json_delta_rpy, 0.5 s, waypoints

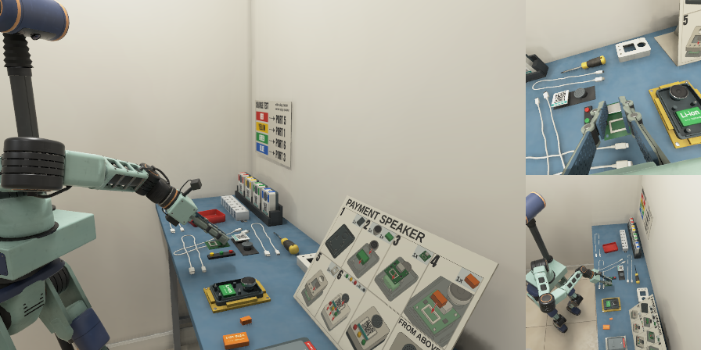R 455 272 930, 56 47 -68, 64 -77 0, 25. Base. Camera 898 -672 1348, -30 93 -22, 95 31 0

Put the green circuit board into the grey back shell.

{"arm": {"position": {"x": 70.9, "y": -101.0, "z": -7.0}, "rotation": {"roll": 0.1, "pitch": -0.5, "yaw": -0.5}, "grip": 0.00}}
